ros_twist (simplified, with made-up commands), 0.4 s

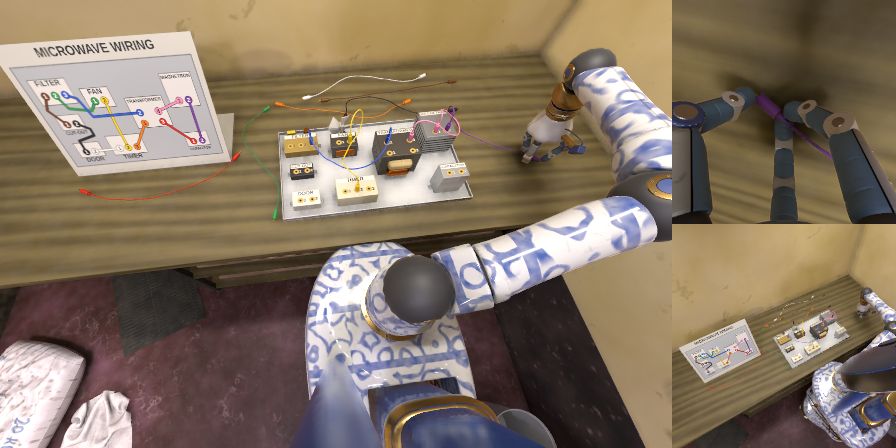R 403 -457 867, -7 -19 -98, 37 91 -20, 20, tips 0 -37 147, 7 4 147, -7 4 147. Base. Head -7 66. Camera -1 144 1455, 41 -5 -91, -12 -99 0

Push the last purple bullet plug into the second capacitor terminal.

twist: {linear: {x: 0.000, y: 0.004, z: 0.000}, angular: {x: -0.96, y: 0.38, z: -0.02}}
gripper: {position: 0.021}
thumb: {thumb_x: 0.000, thumb_y: 0.000, thumb_z: 0.000}
index: {index_x: 0.000, index_y: 0.000, index_z: 0.000}
middle: {middle_x: 0.000, middle_y: 0.000, middle_z: 0.000}
cmd_vel: {linear: {x: 0.000, y: 0.000}, angular: {z: 0.000}}
head: {pan: 0.00, tilt: 0.00}
